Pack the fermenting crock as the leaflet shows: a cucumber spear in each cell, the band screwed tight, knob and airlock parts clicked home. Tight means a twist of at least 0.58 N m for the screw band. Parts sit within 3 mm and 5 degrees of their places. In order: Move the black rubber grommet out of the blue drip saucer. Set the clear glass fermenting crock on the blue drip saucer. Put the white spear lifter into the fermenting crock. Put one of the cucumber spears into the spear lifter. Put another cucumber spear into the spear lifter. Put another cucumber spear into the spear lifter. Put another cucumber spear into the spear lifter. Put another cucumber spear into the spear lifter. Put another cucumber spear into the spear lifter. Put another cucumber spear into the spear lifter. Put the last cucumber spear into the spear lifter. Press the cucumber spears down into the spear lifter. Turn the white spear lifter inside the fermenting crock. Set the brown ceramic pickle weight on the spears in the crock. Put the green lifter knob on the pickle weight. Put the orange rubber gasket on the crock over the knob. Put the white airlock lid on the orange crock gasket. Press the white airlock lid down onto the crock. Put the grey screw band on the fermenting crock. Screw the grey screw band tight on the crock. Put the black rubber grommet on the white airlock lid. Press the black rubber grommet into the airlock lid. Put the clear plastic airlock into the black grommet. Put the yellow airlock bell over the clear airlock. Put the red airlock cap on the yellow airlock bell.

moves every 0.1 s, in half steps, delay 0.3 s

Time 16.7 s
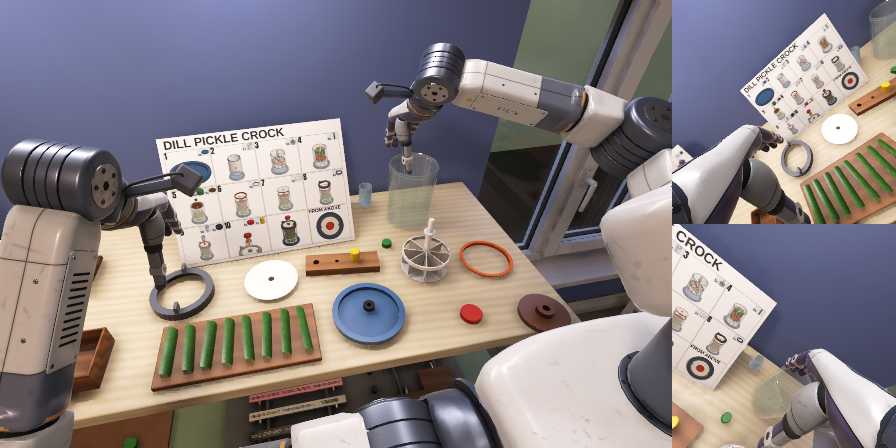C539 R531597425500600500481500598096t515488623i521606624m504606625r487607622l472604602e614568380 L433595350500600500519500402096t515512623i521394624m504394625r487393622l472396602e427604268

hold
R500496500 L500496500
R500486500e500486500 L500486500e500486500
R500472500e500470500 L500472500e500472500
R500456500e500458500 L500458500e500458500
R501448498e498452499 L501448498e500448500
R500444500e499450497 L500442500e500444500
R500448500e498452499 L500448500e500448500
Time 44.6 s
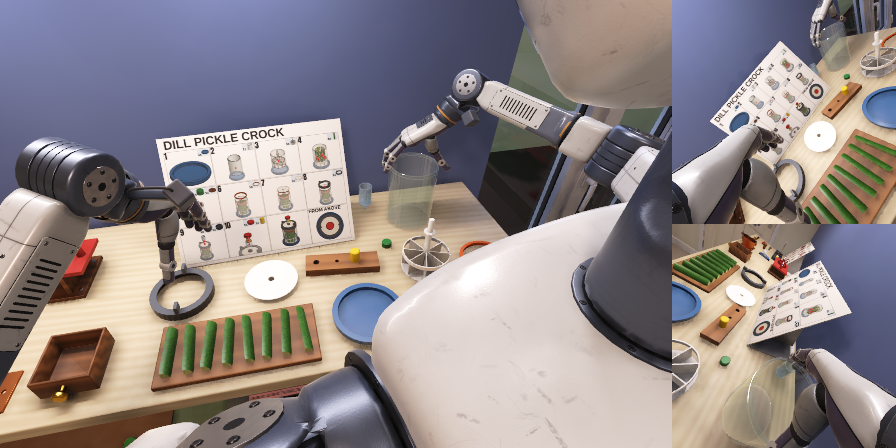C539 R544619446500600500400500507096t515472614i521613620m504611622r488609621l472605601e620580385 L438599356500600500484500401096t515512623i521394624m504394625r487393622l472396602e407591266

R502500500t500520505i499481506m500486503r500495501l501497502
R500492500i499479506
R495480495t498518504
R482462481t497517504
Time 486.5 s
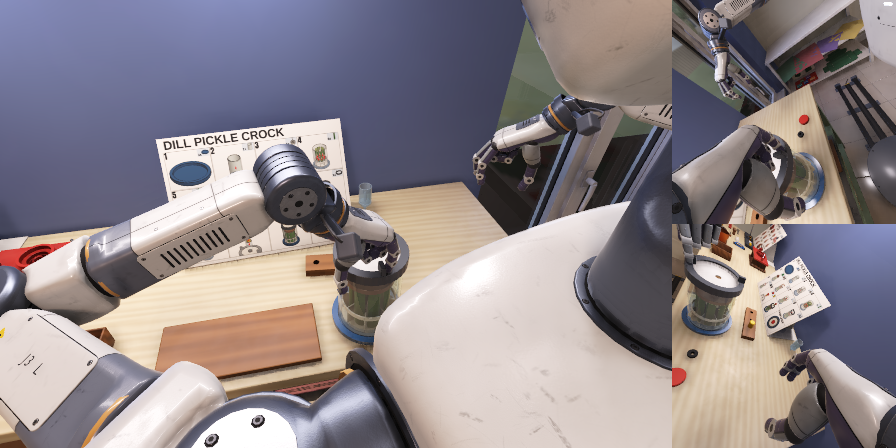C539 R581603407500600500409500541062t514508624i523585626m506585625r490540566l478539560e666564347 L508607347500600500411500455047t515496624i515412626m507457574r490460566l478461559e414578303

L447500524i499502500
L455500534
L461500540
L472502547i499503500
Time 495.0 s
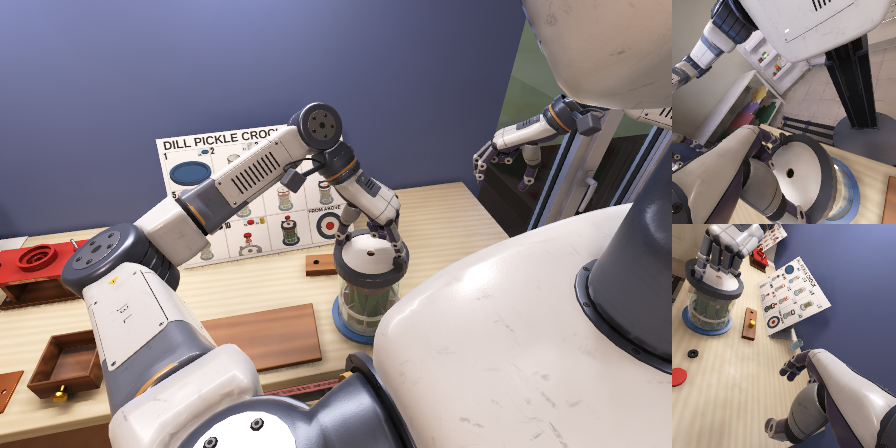C539 R581603407500600500409500541062t514508624i523585626m506585625r490540566l478539560e666564347 L512609366502600501409501540067t514510623i518399626m507457574r490460566l478461559e433582327

Lt495495501i501510502
L498504500500496502500t495499500i499507501
L498502500500492502500t498499500
L498496501500490502500t501499500i498505501
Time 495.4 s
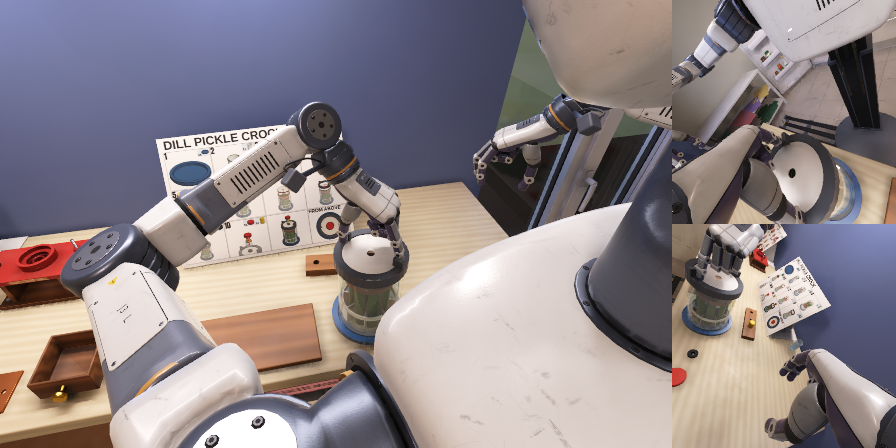C539 R581603407500600500409500541062t514508624i523585626m506585625r490540566l478539560e666564347 L512609366502600501408502540065t512508623i519401626m507457574r490460566l478461559e433582326

L498490501501488502500t503499500i499504501
L500484502502490500500t504502501i498500500
L500478500502492500500t504504500i498491498
L500474500t503504500i498489497
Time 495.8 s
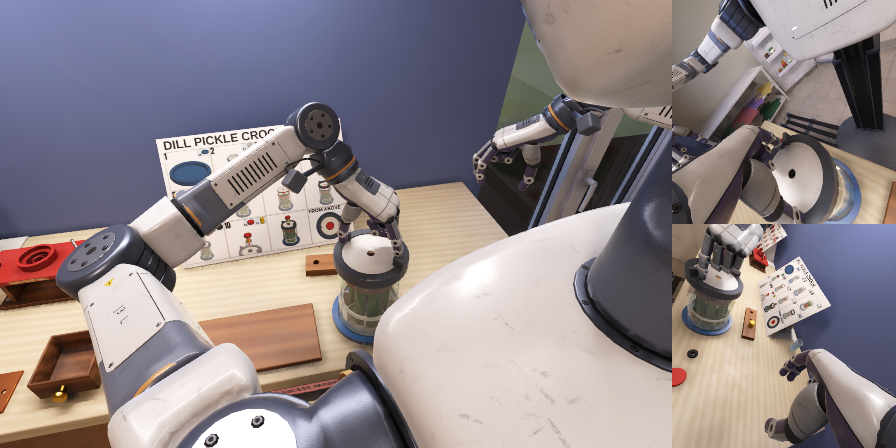C539 R581603407500600500409500541062t514508624i523585626m506585625r490540566l478539560e666564347 L512608366502600500406501535061t510507623i518406627m507457574r490460566l478461559e432582326

L500474500
L500484500i499496499
hold
hold
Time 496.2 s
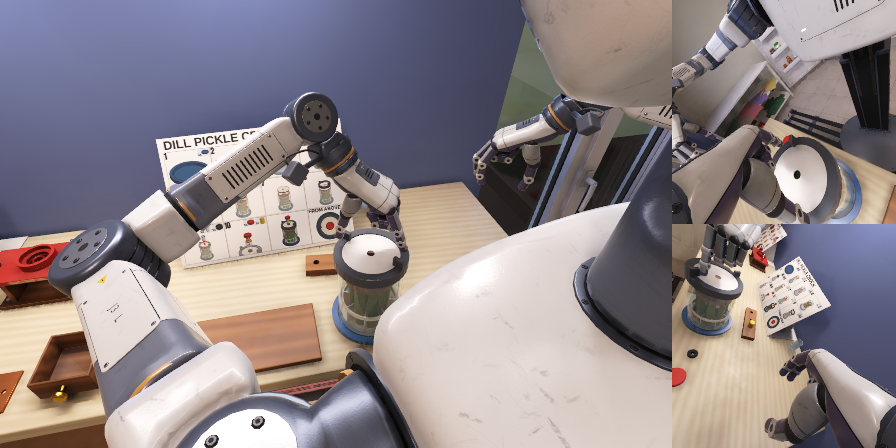C539 R581603407500600500409500541062t514508624i523585626m506585625r490540566l478539560e666564347 L512603366501600502405501530071t515512623i516396624m507457574r490460566l478461559e431579326

L500500500
Li500498499
Rt501513501i500490500m500490501
Ri500489500m500488501 L500500500
Rt500511500i500489500m500489500
Rt500509498i500496499m500496498r500500499l501500499
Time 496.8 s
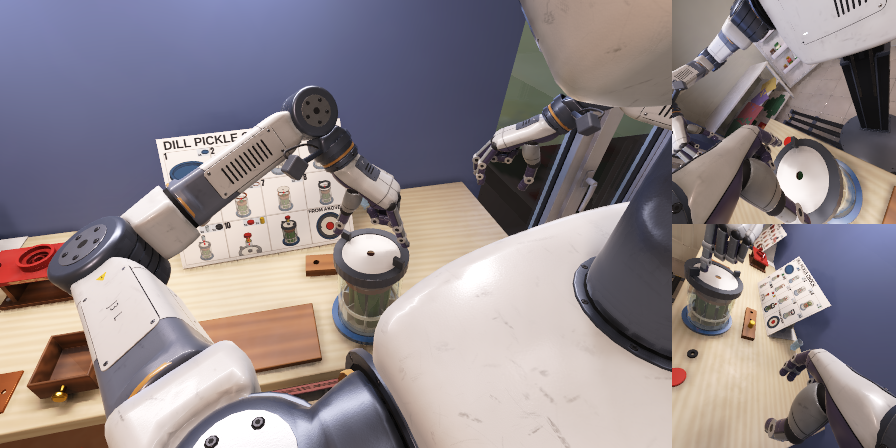C539 R581603407500600500409500541062t514508624i523585626m506585625r490540566l478539560e666564347 L512603366501600501405501531070t515512623i515397625m507457574r490460566l478461559e432579326

Rt500501500i500497500m500498500r500499500
Rt501508498i500495499m500495499r500500499
R497504497500498500500t500498501i500499501m500499501r500500501 L498498500500498500500
R490512489500492500500t500498500 L492490498500496500500
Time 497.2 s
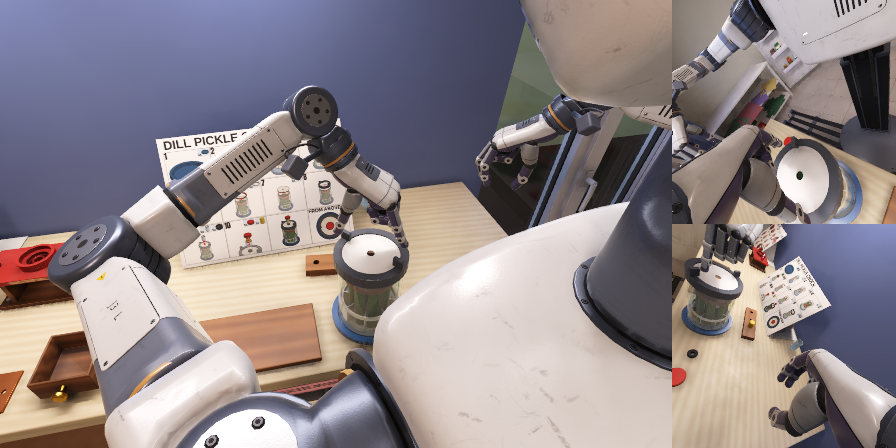C539 R581603407500600500409500541035t515523624i523573625m506573625r490540566l479539560e666564347 L512602366501600501405501531070t515512623i515399625m507457574r490460566l478461559e432579326

R478526474500484500500l500500501 L472486497500488500500
R463542456500472500500i500501499m500501500 L440492492498474500500
R449556438500462500500i500500499 L410500488498462500500e432496426
R438568425500454500500 L387504483498452500500e418496398
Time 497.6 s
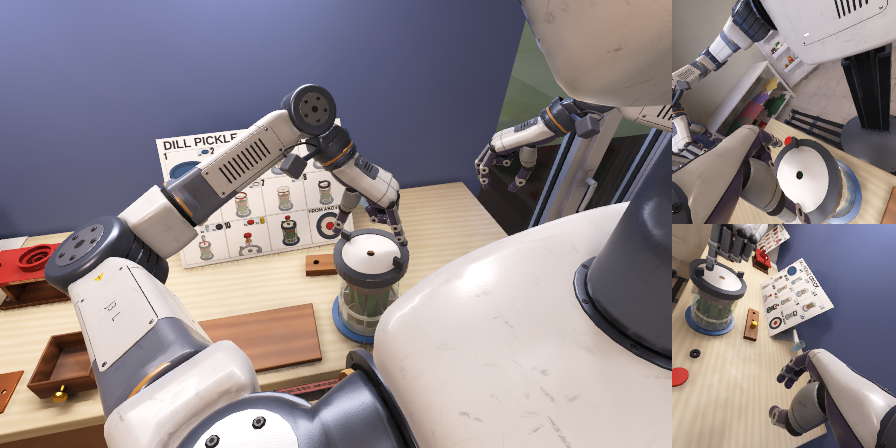C539 R580604405500600500407500538034t515523624i523572626m506571625r490540566l479539559e666565348 L511601366501600501404501529070t515512623i515399625m507457574r490460566l478461559e431579325

R431574419500450500500r500500499 L375504482500448500500e423496386
R430578417500448500500 L373504481500446500500e433498380
R430578417500446500500 L374504484498446501500e443494381
R432578417500446502500 L375506482498446501500e454488384
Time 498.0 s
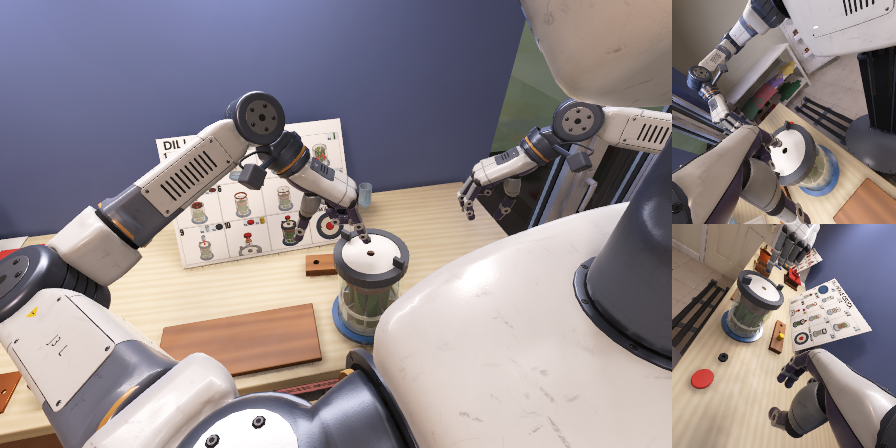C539 R569616393500600500401500512035t515522624i523572625m506572625r490540567l479539560e665566351 L493601363501600501400501502070t515512623i515399625m507457574r490460566l478461559e419578312

R435576422500450502500 L372504483498444500500e464484386
R441568430500456500500 L373504481500444500500
R454558445500466500500 L377504482500448502500
R475546469500480500500 L389504483500454502500
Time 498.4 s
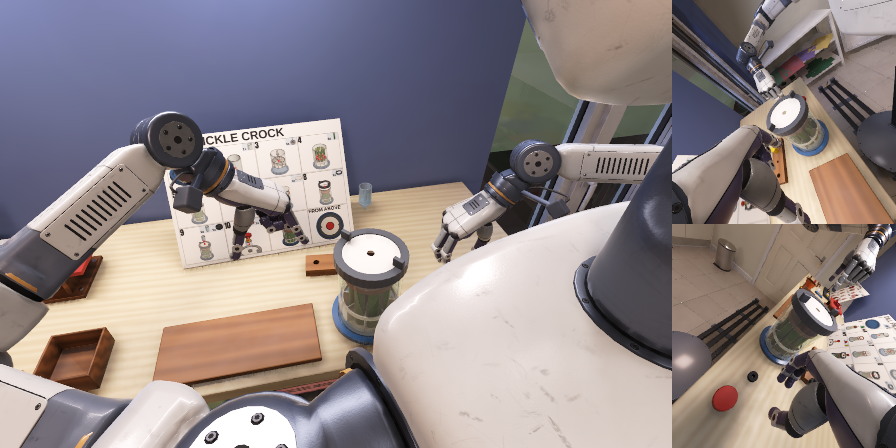C539 R556632377500600500403500475035t515522624i523572625m506572625r490540566l479539560e657572361 L467602360501600500406501465070t515512623i515399625m507457574r490460566l478461559e407576289

R492532490 L412502489500462502500
L442502492500474502500
R502506500 L468500496500484500500
L486500499
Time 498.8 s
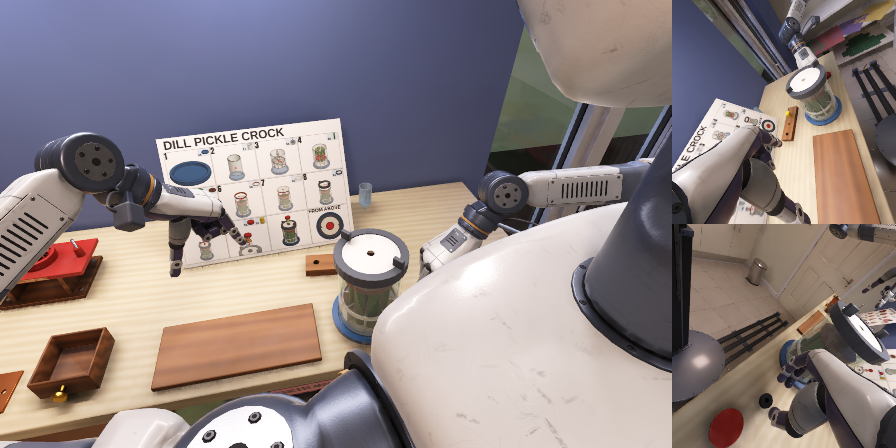C539 R548643367500600500410500456035t515522624i523572625m506572625r490540566l479539560e648581369 L442603356500600500426500433070t515512623i515399625m507457574r490460566l478461559e403573266

hold
hold
hold
hold
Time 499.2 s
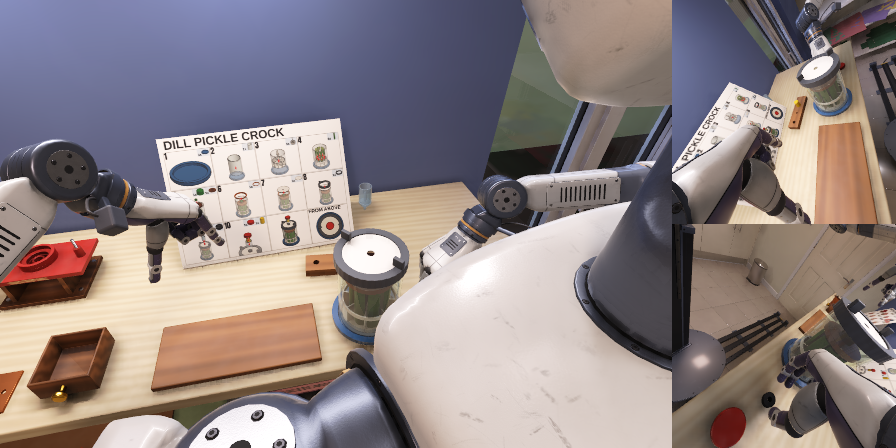C539 R548644367500600500410500456035t515522624i523572625m506572625r490540566l479539560e648581369 L438603355501600500431500428070t515512623i515399625m507457574r490460566l478461559e403573263

L500500500
R500504500
R500512500
R500524498
R500536500
R500540500
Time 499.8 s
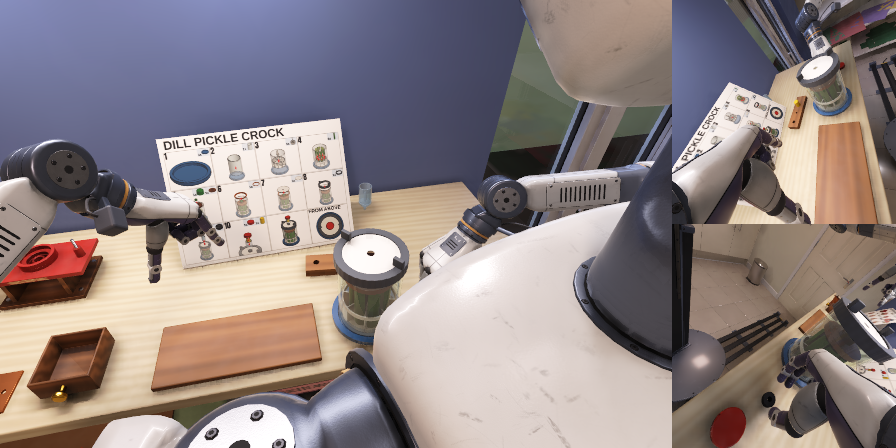C539 R548644367500600500410500456035t515522624i523572625m506572625r490540566l479539560e648581369 L438603355500600500431500428070t515512623i515399625m507457574r490460566l478461559e403573263

R500534500
R500522500
R500512500
hold
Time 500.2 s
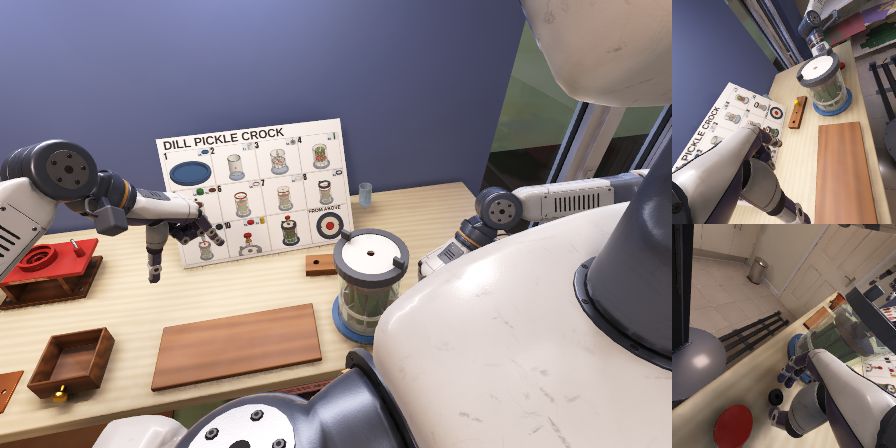C539 R548651367500600500410500456035t515522624i523572625m506572625r490540566l479539560e647584369 L438603355500600500431500428070t515512623i515399625m507457574r490460566l478461559e403573263

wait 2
Rt500504500i500496500m500495500
hold
Rt500504500i500496500m500495500
Rt500503500i500496500m500495500
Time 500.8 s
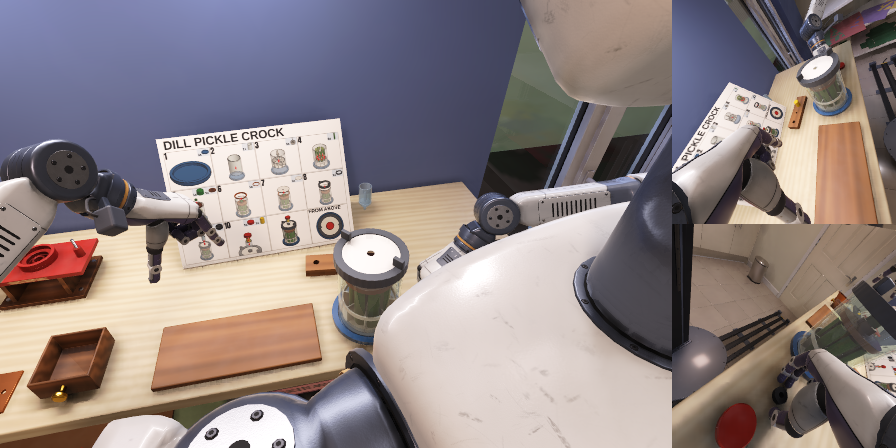C539 R548653367500600500410500456035t515522624i523572625m506572625r490540566l479539560e646584369 L438603355500600500431500428070t515512623i515399625m507457574r490460566l478461559e403573263

Rt500503500i500496500m500495500
Rt500503500i500496500m500495500
Rt500503500i500496500m500495500
Rt500504500i500496500m500495500
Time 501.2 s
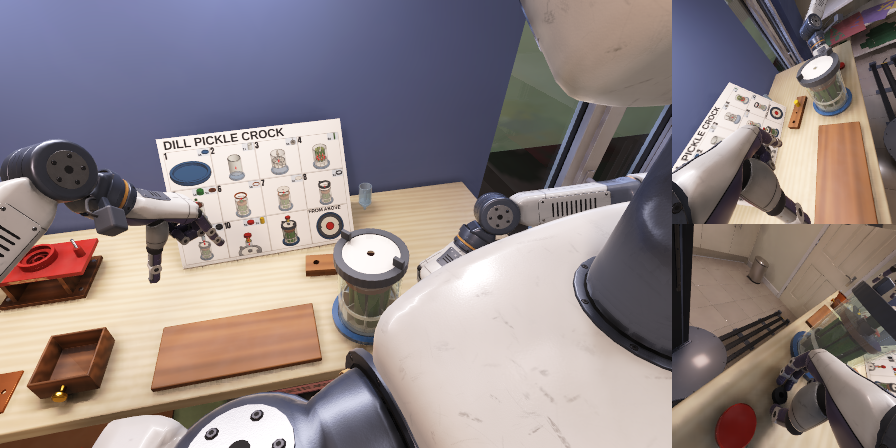C539 R548653367500600500410500456026t515526624i523567625m506566625r490540566l479539560e646584369 L438603355500600500431500428070t515512623i515399625m507457574r490460566l478461559e403573263

Rt499499500i500496500m500500499
Ri500498500m500501499
Rt500507498i500498499m500496498l500500499
Rt501515497i499497499m500492498r500500497l500500497
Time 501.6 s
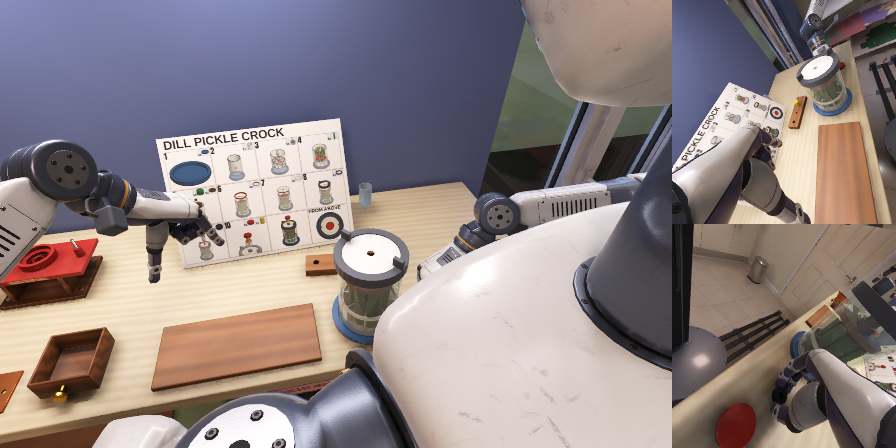C539 R548653367500600500410500456019t516528624i524563625m506561626r490540566l479539560e646584369 L438603355500600500431500428070t515512623i515399625m507457574r490460566l478461559e403573263

Rt502512498m500494499l501500497
Rt501511497i499496499m500494498r500500497
Rt501511497i499494498r500500497l501501497
R500500500t500512497m500493497
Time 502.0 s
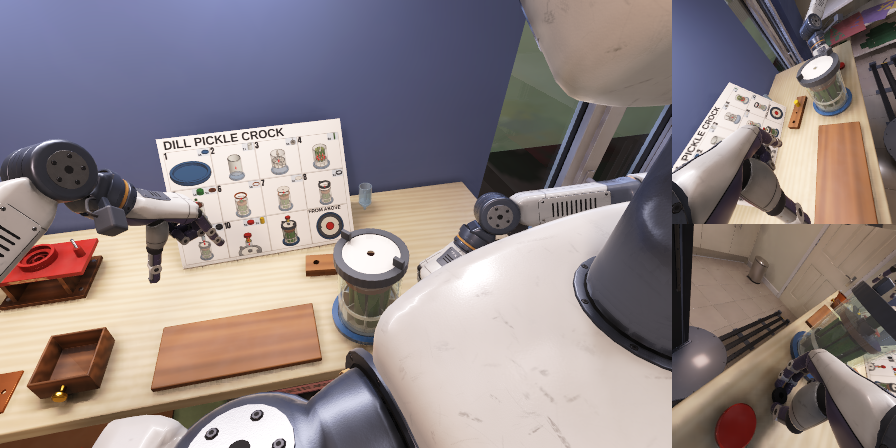C539 R548653367500600500410500456017t515529624i524562625m506560625r490540565l479539559e646584369 L438603355500600500431500428070t515512623i515399625m507457574r490460566l478461559e403573263

R500490500r500500497
R500474500t500512496r500500497l500500498
R496450499500504500500t500513496m499493497l500500498
R492428500500506500500r500501497l500500498e503470505
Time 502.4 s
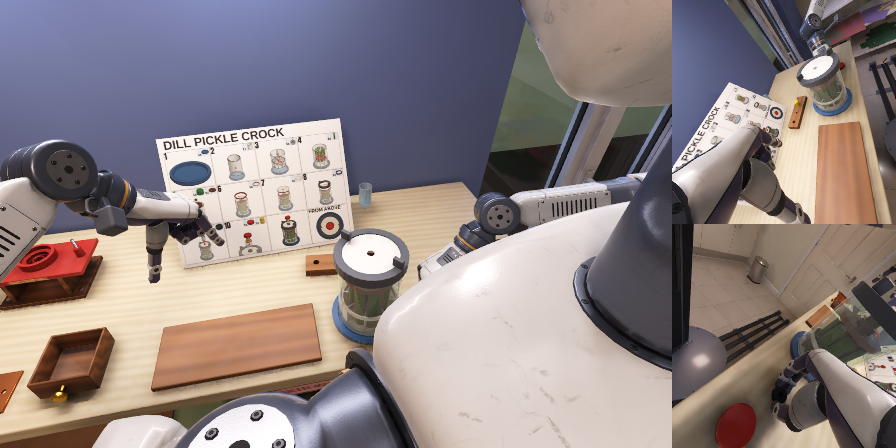C539 R548653367500600500410500456016t516530624i523562625m507560625r490540561l479540555e646584369 L438603355500600500431500428070t515512623i515399625m507457574r490460566l478461559e403573263

R485400501500510500500l500501498e502464507
R482380500500512500500t501514496i499494498e498460510
R480370499500512500500r499501499e493460513
R478370499498512500500t501516495i499493497m500492496l500501499e487460518
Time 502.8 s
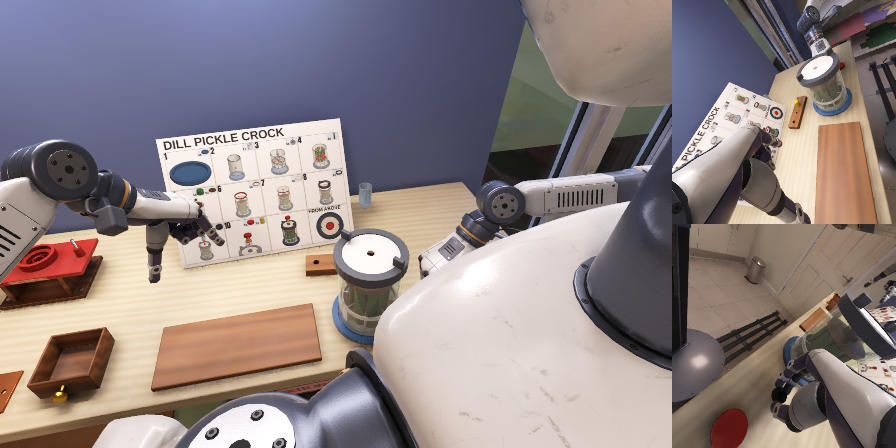C539 R547644367499600500409500458016t516530624i523562625m506560625r491540558l479540553e647581369 L438603355500600500431500428070t515512623i515399625m507457574r490460566l478461559e403573263

R464378497498514500500r499501499e470462530
R445388497500516500500r500502499e450462543
R412422497500516500500i499493498 Le500500500
R387460497500514500500
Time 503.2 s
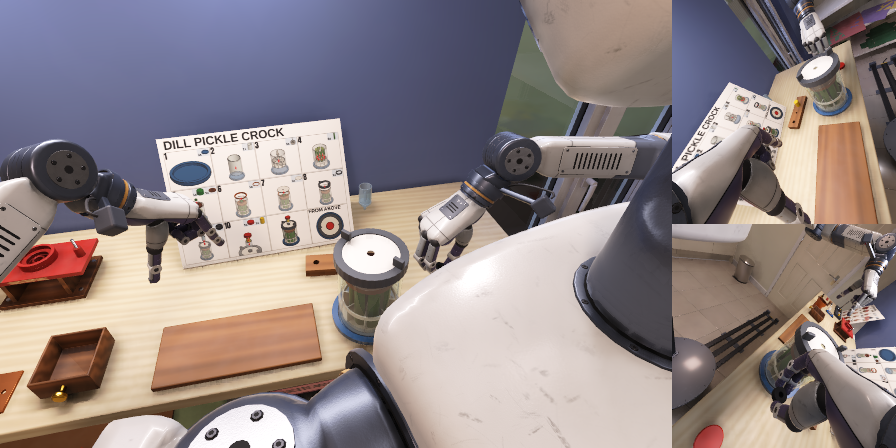C539 R543619367499600500406500466016t516530624i523562625m506559625r490541557l479541551e647573371 L438603355500600500431500428070t515512623i515399625m507457574r490460566l478461559e403573263

R380488495500512500500
R392500494500510500500
R427512496500508500500
R464522497
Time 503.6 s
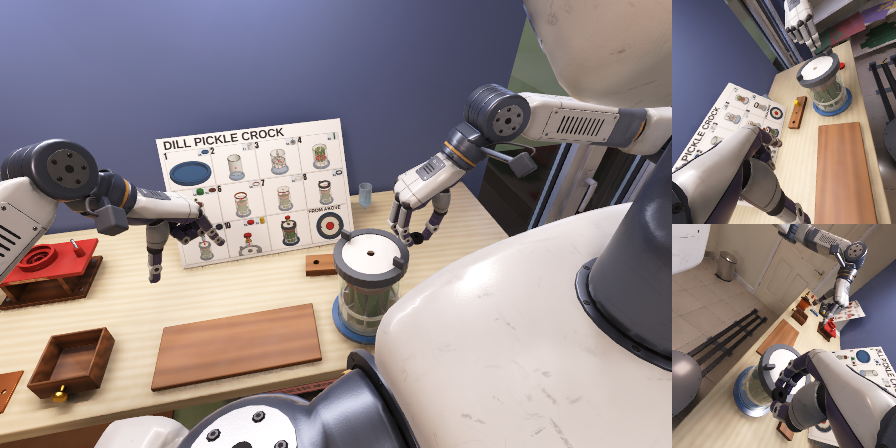C539 R528603367500600500403500476015t516530624i523562625m506559625r490543556l478542551e631567382 L438603355500600500431500428070t515512623i515399625m507457574r490460566l478461559e403573263

R492520500
hold
hold
hold
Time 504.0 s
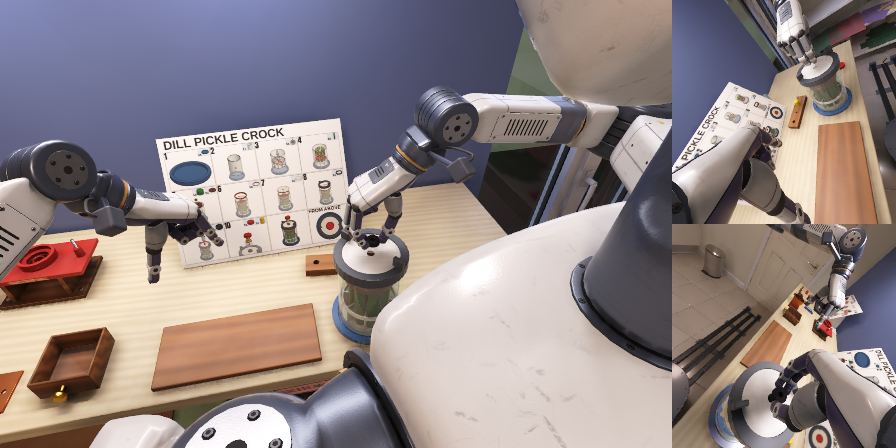C539 R512604366501600500402501481015t516530624i523562625m506559625r490543556l478542551e615567389 L437603355500600500431500428070t515512623i515399625m507457574r490460566l478461559e403573263

hold
R498512501
R498520501
R498518501
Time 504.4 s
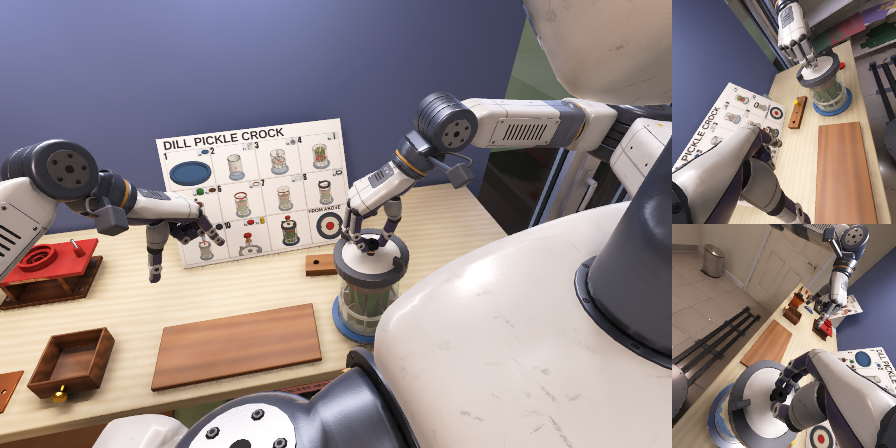C539 R512606366500600500402500481015t516530624i523562625m506559625r490543556l478542551e615568389 L438603355500600500431500428070t515512623i515399625m507457574r490460566l478461559e403573263

hold
Rt499516495
R500500500
hold
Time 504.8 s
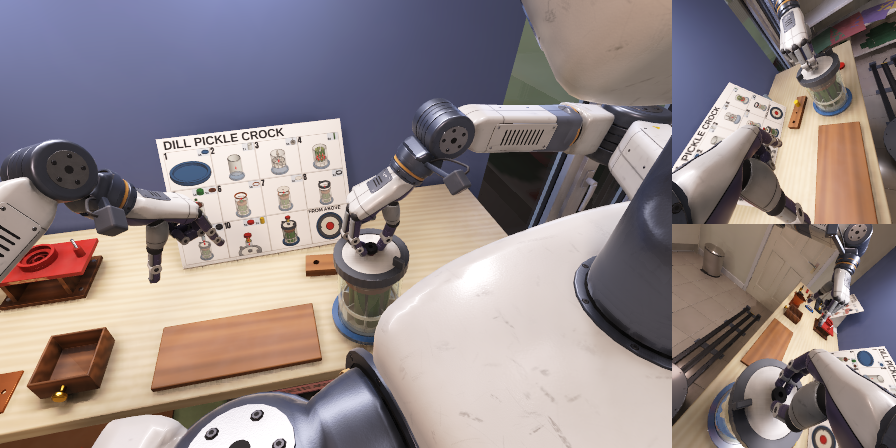C539 R512608366500600500402500481015t516530624i523562625m506559625r490543556l478542551e615569389 L438603355500600500431500428070t515512623i515399625m507457574r490460566l478461559e403573263

hold
R502500500
R502500500499500498500
R502500500
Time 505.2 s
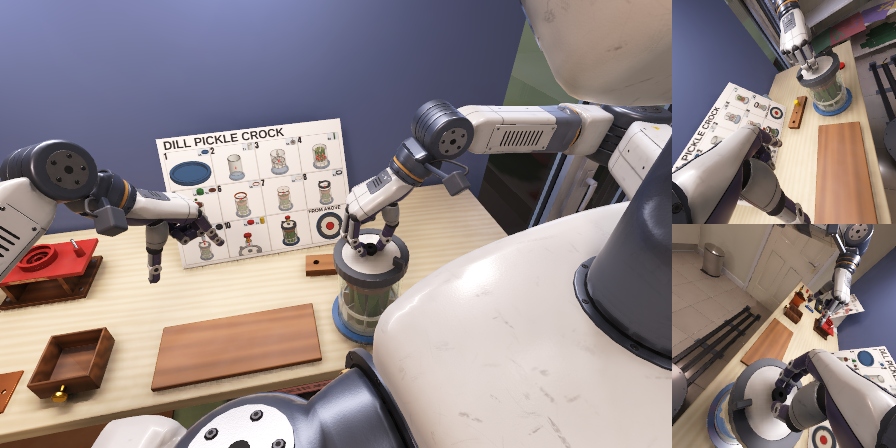C539 R512609366500600500402500481015t515530624i523562625m506560625r490543556l478542551e615570389 L438603355500600500431500428070t515512623i515399625m507457574r490460566l478461559e403573263

R502502500
hold
R500502500
hold
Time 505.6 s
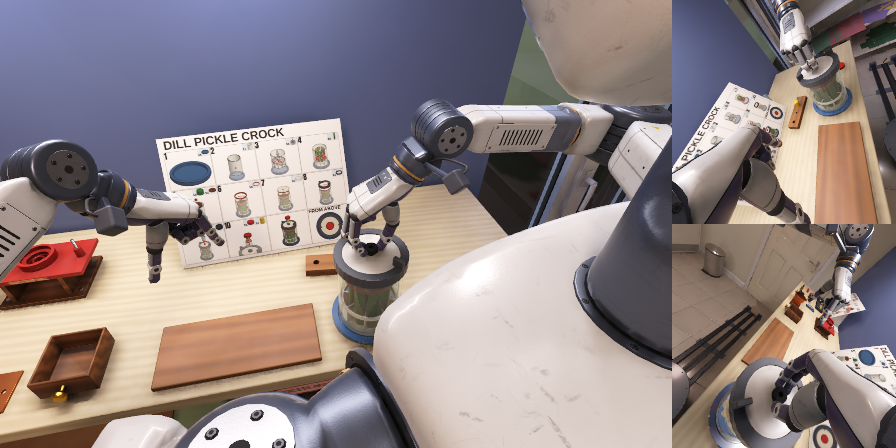C539 R512609366501600499402501481015t515530624i523562625m506560625r490543556l478542551e615569389 L438603355500600500431500428070t515512623i515399625m507457574r490460566l478461559e403573263

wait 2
R500502498
Rt501515495m499491496
R502502500
hold
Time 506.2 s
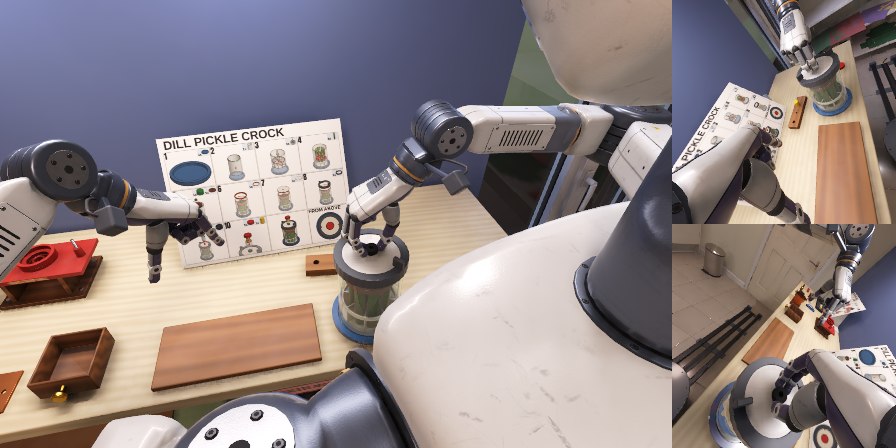C539 R512609366501600500402501481015t515530624i523562625m506560625r490543556l478542551e615570389 L438603355500600500431500428070t515512623i515399625m507457574r490460566l478461559e403573263

R501500502
R500500502
hold
R498502501
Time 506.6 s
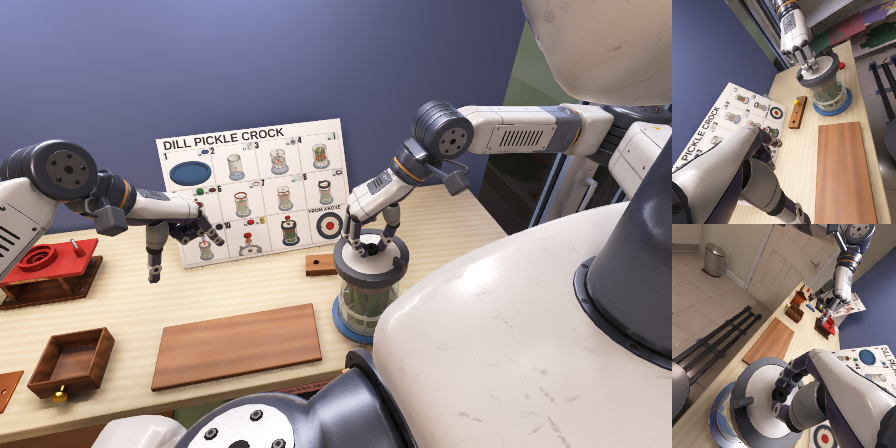C539 R512609366501600500402501481015t515531624i523562625m506559625r490543556l478542551e615570389 L438603355500600500431500428070t515512623i515399625m507457574r490460566l478461559e403573263

R498502500
hold
R502500499
hold
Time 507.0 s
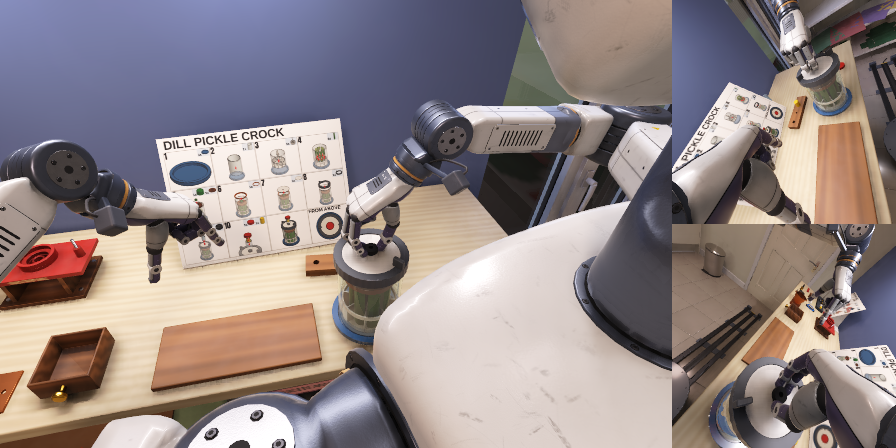C539 R512609366501600500402501481015t516530624i523562625m506559625r490543556l478542551e615570389 L438603355500600500431500428070t515512623i515399625m507457574r490460566l478461559e403573263

hold
R500502500
hold
hold
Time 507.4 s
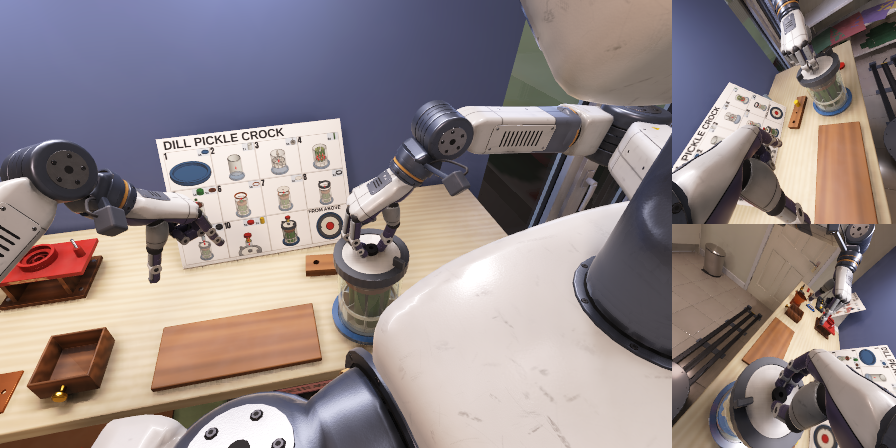C539 R512609366501600500402501481015t516530624i523562625m506559625r490543556l478542551e615570389 L438603355500600500431500428070t515512623i515399625m507457574r490460566l478461559e403573263

Rt500508498i500496499m500495498
Rt500499500i500499500m500499500
Rt500498500i500502500m500502500
Rt500496500i500505500m500504500
Rt500495500i500507500m500509500r500499502l500499501
Rt500495500i500507500m500510500r500497503l501497503
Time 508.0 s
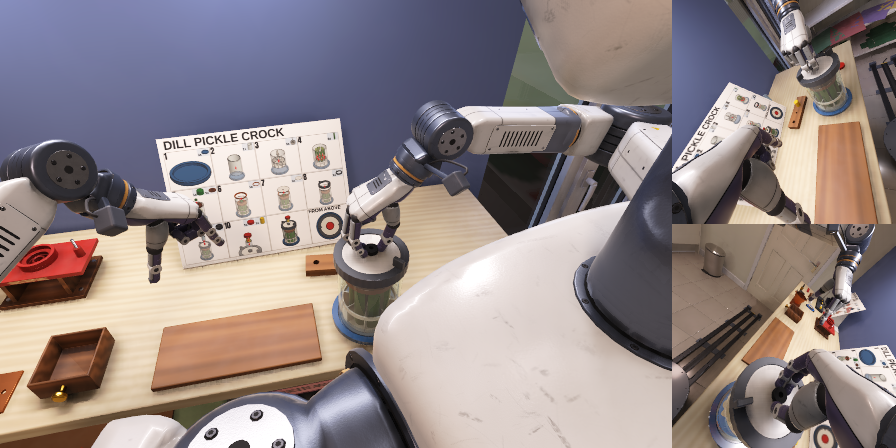C539 R512609366501600500402501481017t516529624i524562625m506560625r490543556l478542551e615570389 L438603355500600500431500428070t515512623i515399625m507457574r490460566l478461559e403573263

Rt500495500i500507500m501510500r500499505l500499504
Rt499496501i500505501r500499503l500499503
R500496500i500504501m501504501r500501505l500501504
R500490500t500503500i500502501m500501501r500499506l501499505
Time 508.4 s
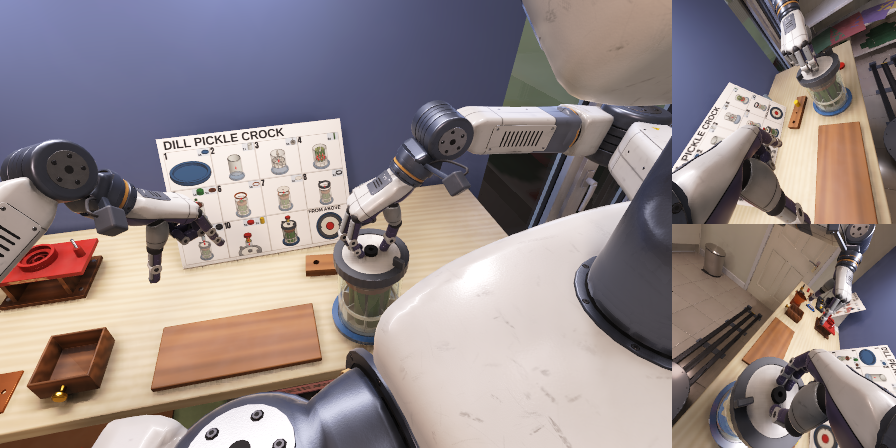C539 R512609366501600500402501481031t515524624i523569625m506570625r490541559l479540553e615570389 L438603355500600500431500428070t515512623i515399625m507457574r490460566l478461559e403573263

R500482502t501511498i500497499m500495499r500499503l501499503
R500480502t501518496i499492499m499491498r500500498l500500498
R500482500t500499500i500497500m500497500r500500501l500500501
Rt500499500i500499500m500499500r500500501l500500501
